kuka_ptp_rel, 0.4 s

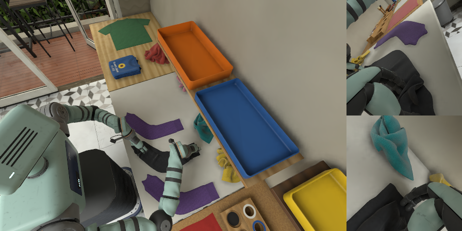R joints 66 28 -54 81 54 -89 87, 620 -59 795, 0 0 -100, 100 -1 0, 50, tips 13 6 104, 18 69 105, 3 68 105. L joints 24 33 -33 134 68 -99 34, 359 78 796, 0 0 -100, -55 83 0, 46, tips 12 -13 105, 18 -71 105, 4 -71 105. Torso joints 194. Base. Camera 403 -276 1696, 21 46 -86, 91 -40 1

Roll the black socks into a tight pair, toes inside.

R: PTP_REL {A1 0.31, A2 -0.27, A3 0.03, A4 -0.86, A5 -0.02, A6 0.46, A7 -0.50}
R: GRIP(54.3)
R: SET_thumb({thumb_x -0.3, thumb_y -0.9, thumb_z 0.9})
R: SET_index({index_x 0.0, index_y 1.9, index_z 0.5})
R: SET_middle({middle_x 0.0, middle_y 1.2, middle_z 0.0})
L: PTP_REL {A1 -0.46, A2 0.52, A3 0.30, A4 0.41, A5 0.16, A6 0.27, A7 -0.25}
L: GRIP(54.6)
L: SET_thumb({thumb_x -0.1, thumb_y 3.5, thumb_z 0.0})
L: SET_index({index_x 0.0, index_y -0.3, index_z 1.0})
L: SET_middle({middle_x -1.3, middle_y -2.9, middle_z -0.1})
